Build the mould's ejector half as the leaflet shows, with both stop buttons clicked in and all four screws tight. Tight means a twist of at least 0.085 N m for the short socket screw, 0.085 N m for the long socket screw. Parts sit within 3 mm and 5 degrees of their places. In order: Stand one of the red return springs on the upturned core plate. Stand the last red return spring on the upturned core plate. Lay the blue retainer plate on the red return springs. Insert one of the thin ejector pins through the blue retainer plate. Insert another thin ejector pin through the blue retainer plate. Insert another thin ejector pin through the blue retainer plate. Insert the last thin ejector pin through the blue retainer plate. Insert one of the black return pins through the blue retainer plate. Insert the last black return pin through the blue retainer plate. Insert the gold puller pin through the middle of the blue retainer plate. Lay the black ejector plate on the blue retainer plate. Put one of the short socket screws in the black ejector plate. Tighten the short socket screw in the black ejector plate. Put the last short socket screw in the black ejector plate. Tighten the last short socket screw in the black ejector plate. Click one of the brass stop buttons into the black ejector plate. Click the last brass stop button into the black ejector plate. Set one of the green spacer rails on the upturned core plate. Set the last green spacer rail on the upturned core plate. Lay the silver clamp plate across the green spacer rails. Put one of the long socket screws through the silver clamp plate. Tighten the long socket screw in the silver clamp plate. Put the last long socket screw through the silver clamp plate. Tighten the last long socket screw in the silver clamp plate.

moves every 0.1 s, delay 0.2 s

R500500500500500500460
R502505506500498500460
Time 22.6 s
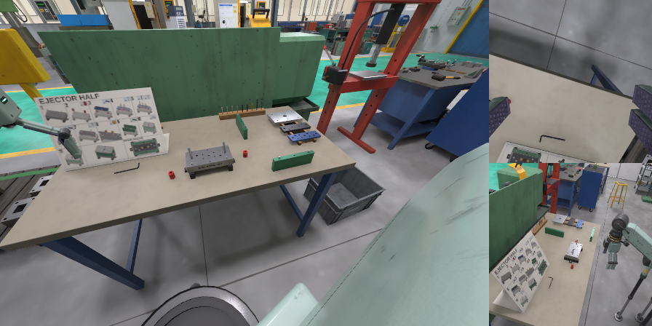C543 R401554305500600500418500443120e413535226

R506514516500494500460
R511523528500490500460
R514531538500486500460
R516534542500484500460
R516536543500484500460
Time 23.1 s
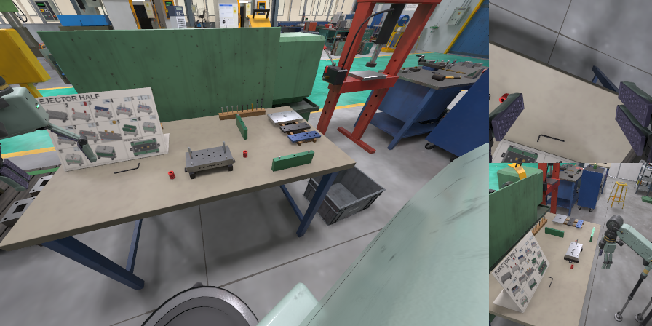C543 R405562315500600500426500432089e412535232

R516535543501485500462
R516535543501484500500
R516535543501484500500e493516537
R516535543501484500500e494519539
R516536543501483500500
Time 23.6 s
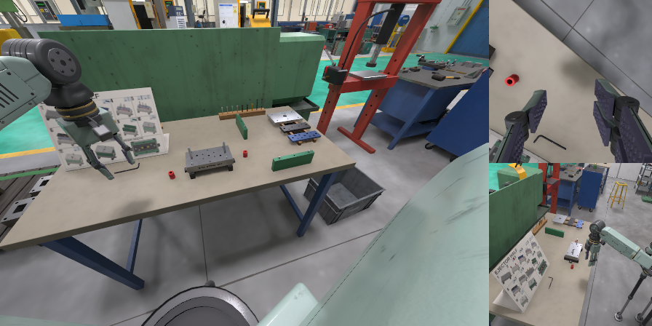C543 R413580338500600499448499414043e409539250

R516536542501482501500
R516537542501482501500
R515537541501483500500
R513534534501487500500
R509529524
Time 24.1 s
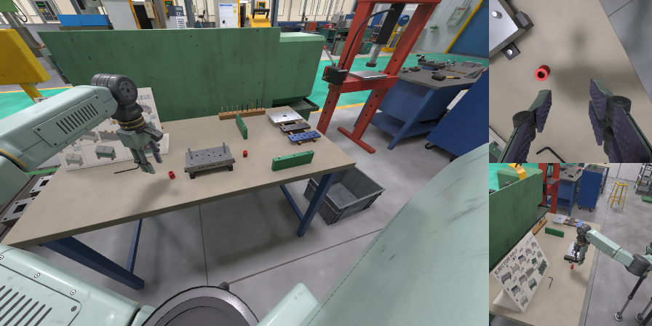C543 R422599359500600499477499403042e410546271

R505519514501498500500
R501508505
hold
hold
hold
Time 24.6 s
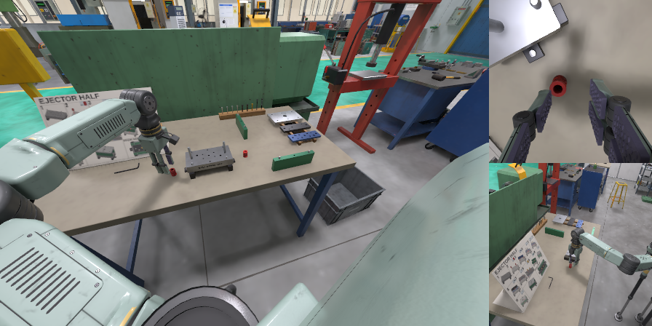C543 R424608366500600500483500402042e411550277

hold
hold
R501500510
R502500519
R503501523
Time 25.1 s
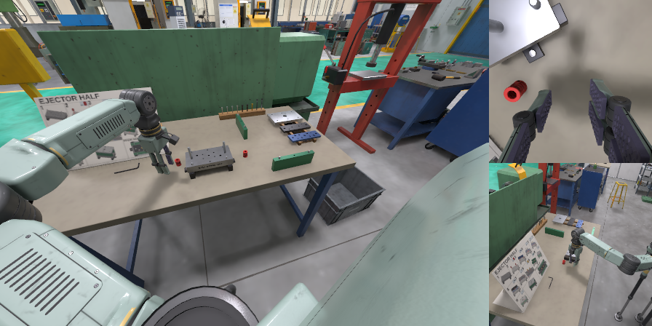C543 R424608367500600500483500402042e411551278

R502500519
R501500511
R501500504
hold
hold
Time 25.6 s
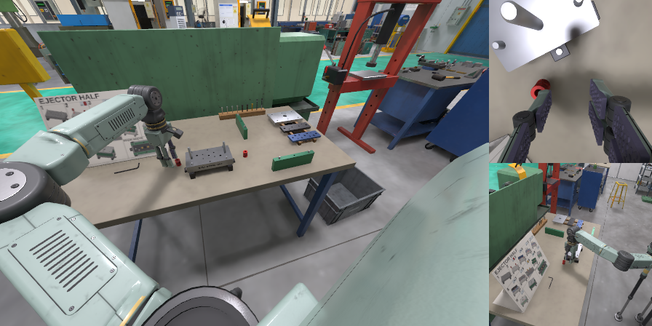C543 R425608375500600500482500402042e414552286

R500499505500496500500
R501499512500491500500
R503500519500486500500
R503500522500485501500
R503500520500486501500
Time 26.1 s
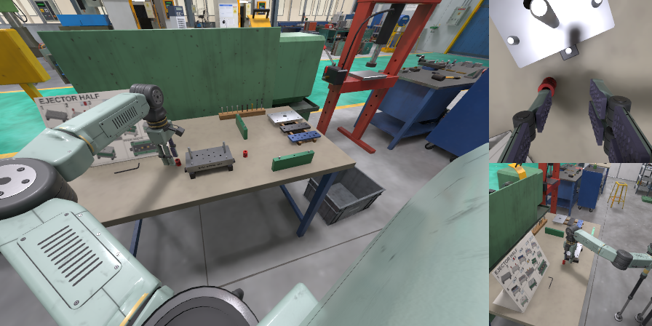C543 R426608379500600500494500400042e417552290

R502500514501490500500
R501500506501495500500
hold
R500500500
hold
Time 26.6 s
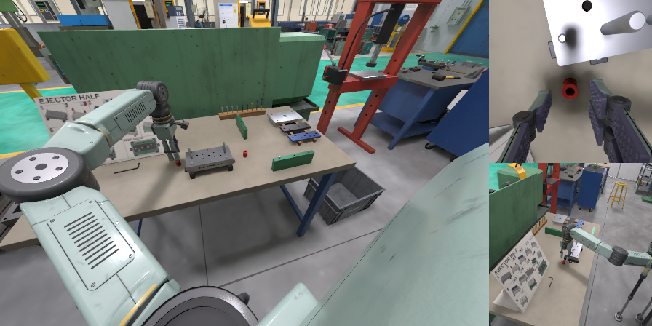C543 R427608385500600500509500400042e420553295

R499501500
R498507501
R497514501
R498517501
R499515500500501500500
R500513500
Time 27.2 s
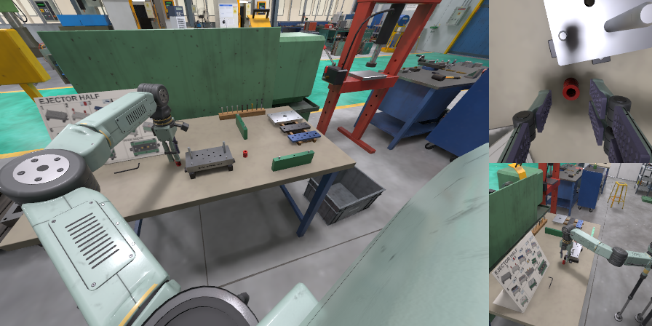C543 R426612386500600500509500400042e420555296

R499512500
R499508500
hold
hold
R500499500500500500474
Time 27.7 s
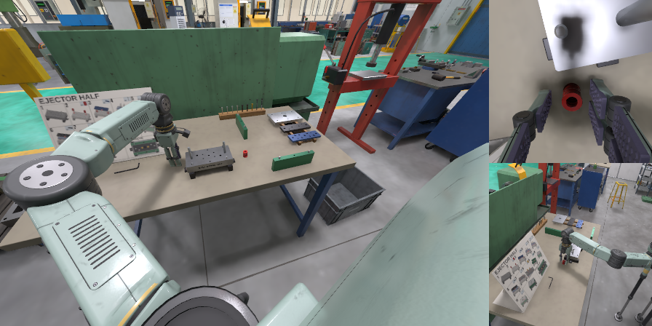C543 R425617386500600500508500400042e419557296

hold
hold
hold
hold
hold
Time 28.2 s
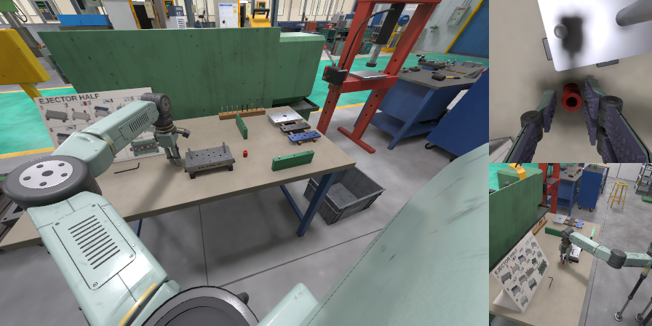C543 R425617386500600500508500400023e419557296

hold
hold
R500500500500500500493
R500500500500500500504
hold
hold
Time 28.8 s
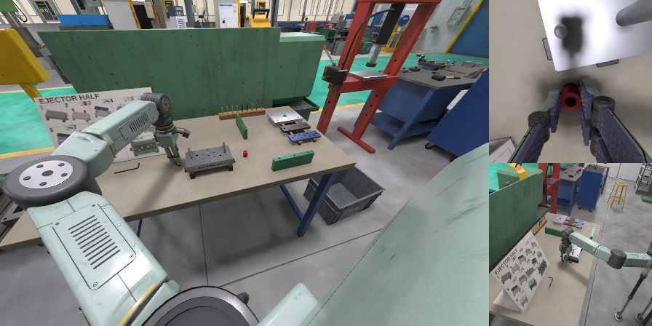C543 R425617386500600500508500400020e419557296

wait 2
R500488500
R501475499
R502461499
R504454498
R508450495
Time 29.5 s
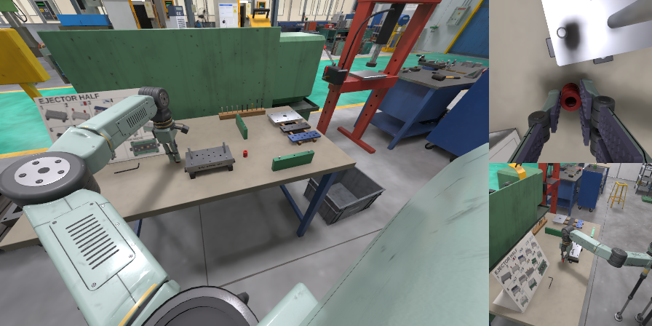C543 R426608386500600500508500400020e420553295

R512453491
R518457486
R525463482499501500500
R532474477499502500500
R537484474499502499500e494493485
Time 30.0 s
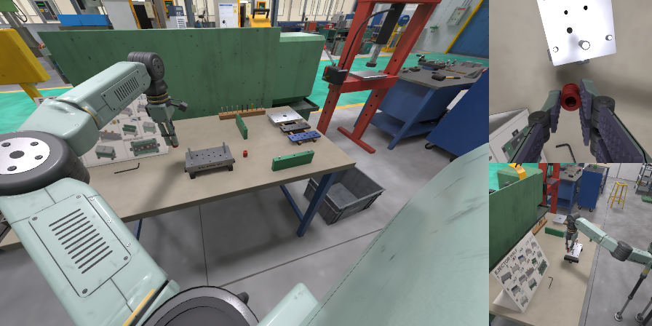C543 R434585380500600500507500400020e423541292

R539492472500502499500e491498485
R538497473500503499500
R530503478
R520507485
R510507493
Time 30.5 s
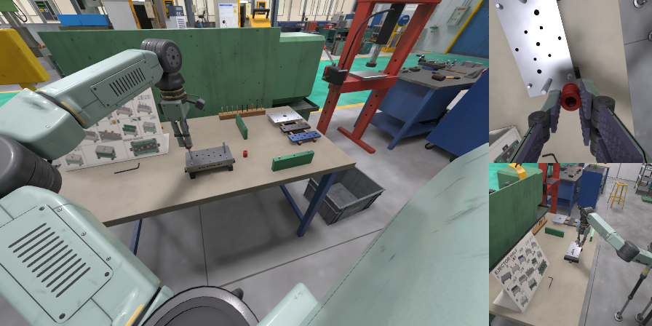C543 R452580367499600501503501400020e420538284

hold
hold
hold
R494500509
R487500518
R481502527
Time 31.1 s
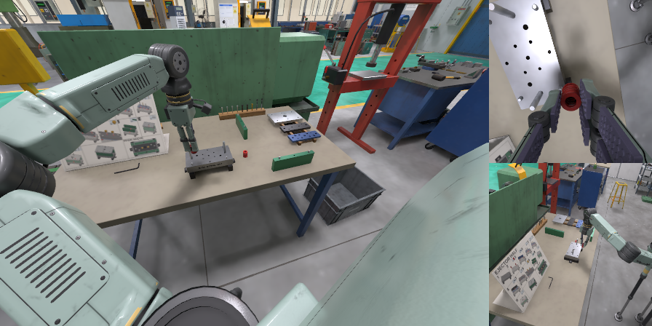C543 R454582365500600500503500400020e420538284

R479504531
R482508526501500500500
R488510517
R495506507
R499502502
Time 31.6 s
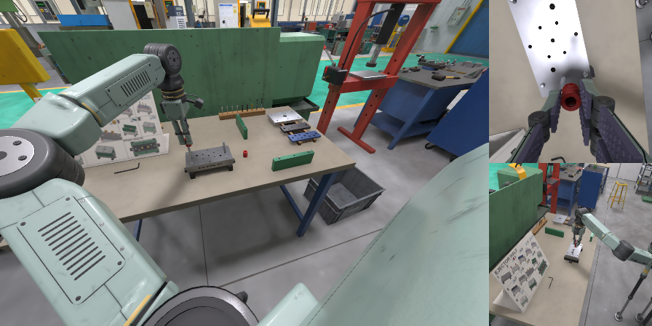C543 R445584378501600500503500400020e423543293

hold
hold
R500505500500500499500
R500509500
R500511500
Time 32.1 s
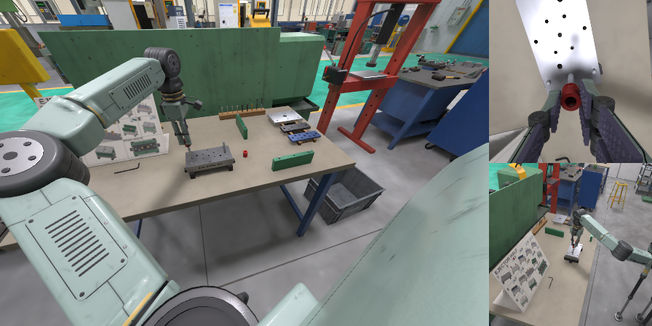C543 R445586379501600501503501400020e423543293

R500511500
R500515500
R500519500
R500522500
R500523500
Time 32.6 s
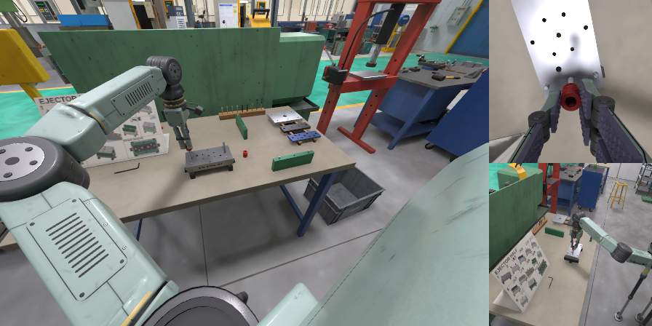C543 R445592379501600501503501400020e421547292

R500519500
R500514500
R500507500
R500502500500500499512
hold
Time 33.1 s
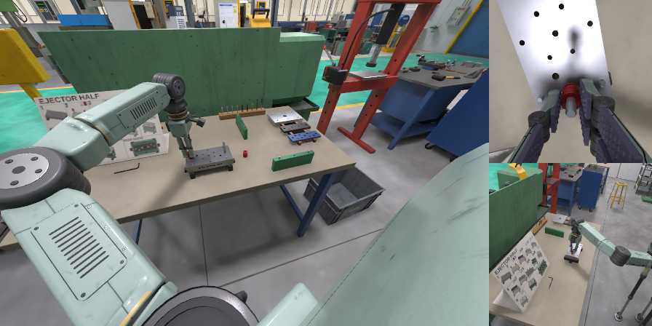C543 R445602379501600501503501400020e419551292

hold
hold
hold
hold
R500489500
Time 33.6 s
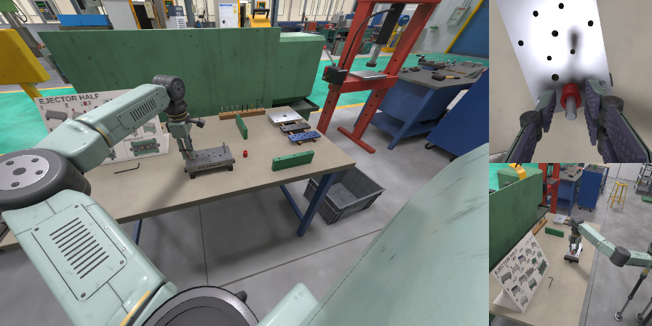C543 R445602379502600501503501400032e419551292

R500477500
R501467500
R504466501500500501510
R519471507500498501500
R535478514499494501500
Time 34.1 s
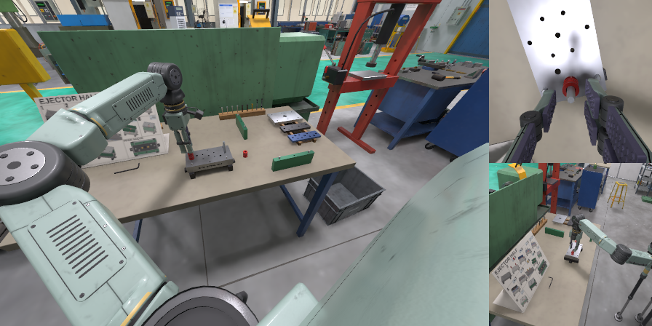C543 R445590379502600501503501400033e422546293

R546491518499492501500
R550501519500492500500
R553505520500492500500
R552505520500491500500
R553506520500491501500
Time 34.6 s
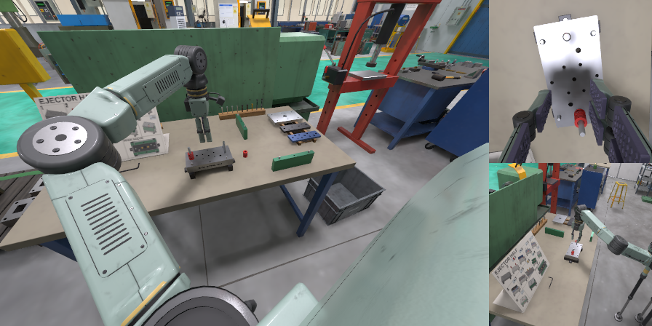C543 R468586388501600500516500401042e435543305

R553507520501491501500
R550511519501491500500
R546517518500491500500
R535531514500494500500
R522542509
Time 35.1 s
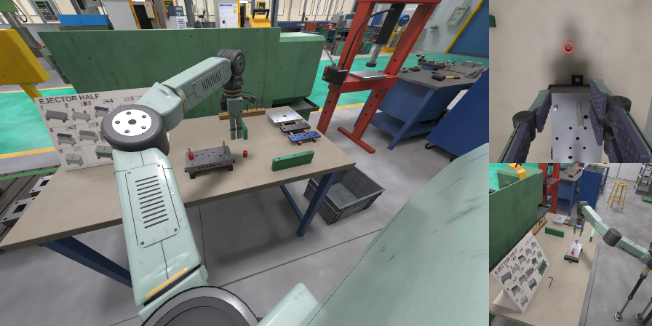C543 R494591398500600499532499405042e453545319

R511542504501499500500
R503532501
R500516500
R499506500
hold
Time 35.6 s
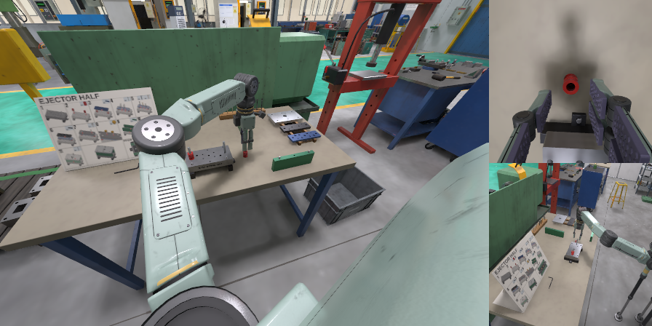C543 R500608400500600500534500406042e455553323

hold
R501507500500501500500
R501514500
R501517500
R500514501
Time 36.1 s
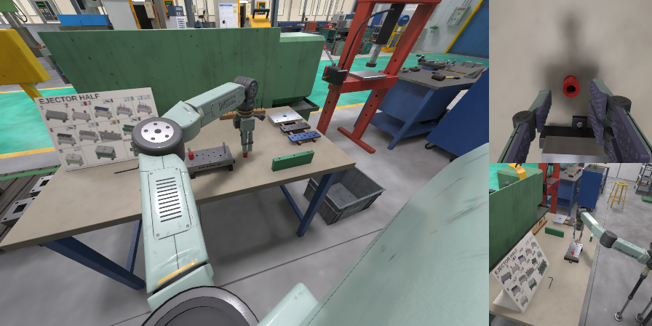C543 R501611400500600500534500406042e454554323

R500512500
R500511500
R500507500
hold
hold
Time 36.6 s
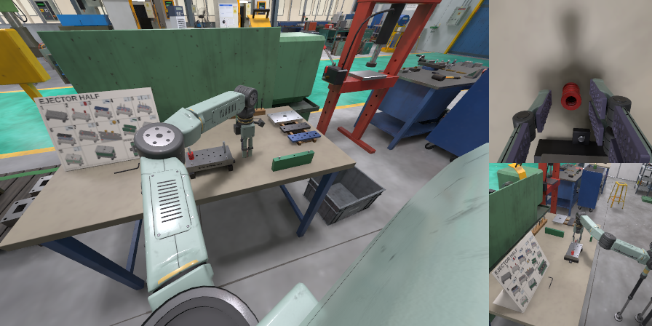C543 R501617401500600500534500406042e453557324

R500499500500500499474
hold
R500500500
hold
hold
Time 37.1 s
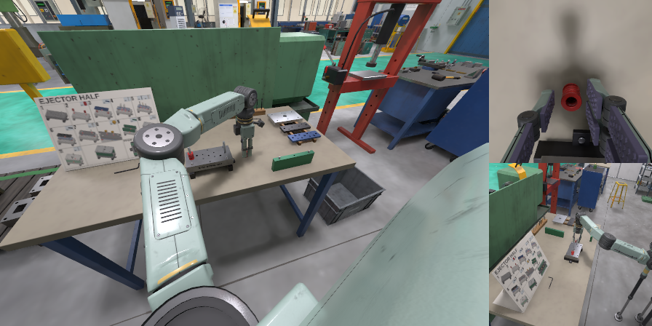C543 R501617401501600500534500406028e453557324

hold
R500500500500501500493
hold
hold
hold
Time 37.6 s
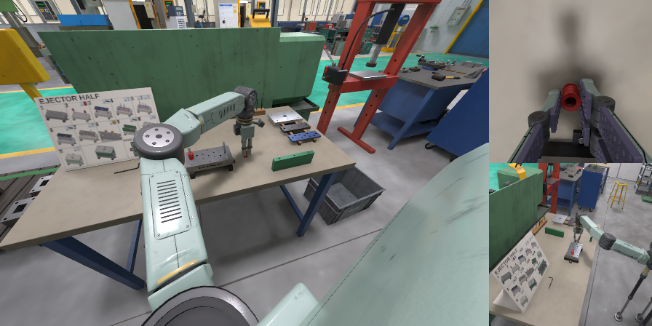C543 R501617401501600500533500406020e453557324

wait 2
R500488500
R500474500
R500460500
R499453500500499501500
R496450498
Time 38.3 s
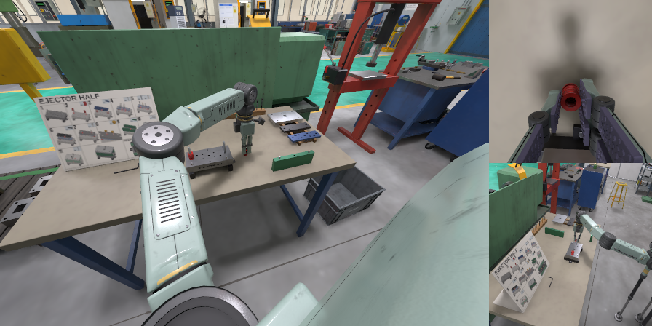C543 R501610401501600500533500406020e454553323

R490454494500497500500
R476465488500493500500e488479486
R464476482499490500500e476481479
R459482479499489500500
R460485480500489500500
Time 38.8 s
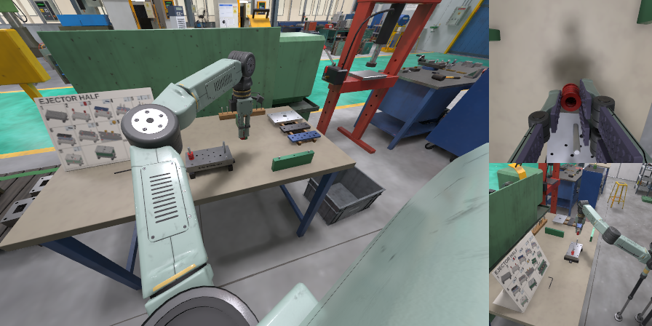C543 R494588397500600501539501408020e451542317

R471495485500491500500
R482505491499495500500e484504491
R492507496499498500500e491508498
hold
hold
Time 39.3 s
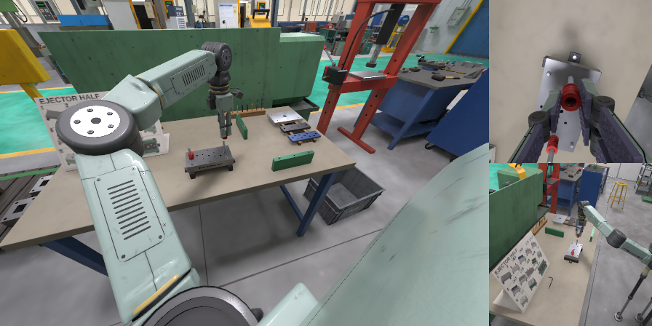C543 R479585389500600500552500415020e440541309

hold
R500506500
R500511499
R500512499500500499500
R500510500
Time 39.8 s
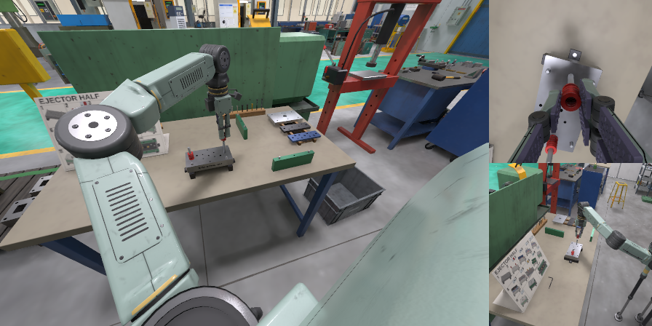C543 R478586389500600500553500415020e439541309

R500514500
R500520500
R500523500
R500523500
R500518500
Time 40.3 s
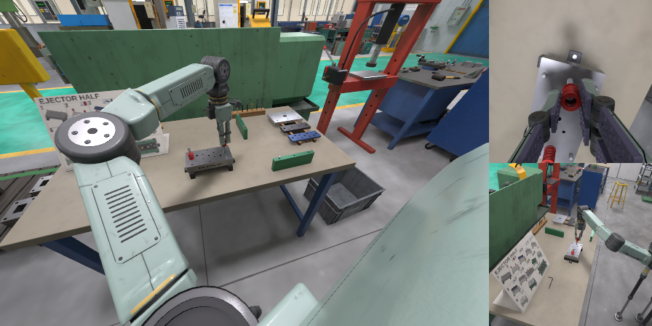C543 R478595389501600500553500415020e437545309

R500514500
hold
R500502500500500500512
hold
hold
